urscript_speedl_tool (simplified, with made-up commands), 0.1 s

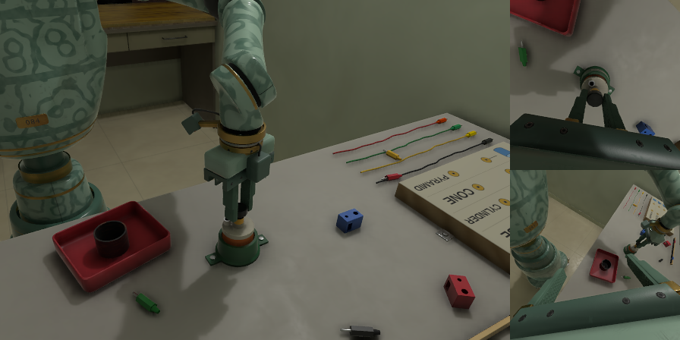R -381 190 448, 52 66 54, 86 -41 -32, 110. L -6 388 485, 0 100 0, 63 0 78, 27. Base. Camera 484, 3 54 84, 100 -5 0

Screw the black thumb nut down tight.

right: speedl(in_tool([0.000, 0.000, 0.000, 0.00, 0.00, 0.00]), a=5)
right: rq_move(0)
left: speedl(in_tool([0.000, 0.000, 0.000, 0.00, 0.00, 0.00]), a=5)
left: rq_move(162)
set_base([0.000, 0.000, 0.00])
